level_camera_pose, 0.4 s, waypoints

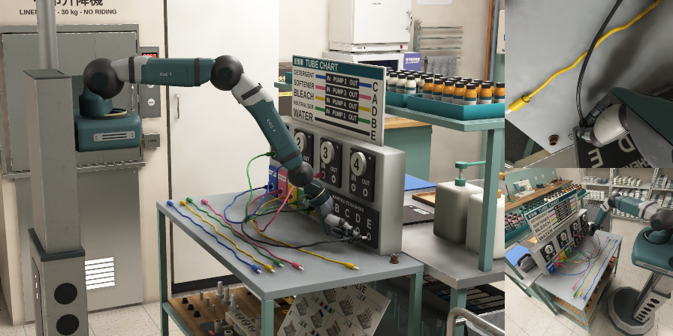R 291 653 1983, 83 36 -43, -8 83 55, 2, tips 16 36 124, 15 61 125, 7 45 62. Camera 707, 0 22 98, 100 0 0
R573663746583536457492583555002t500500500i500500500m500500500

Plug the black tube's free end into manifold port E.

R574663747588531463490587548000t499512496i502486495m500500501
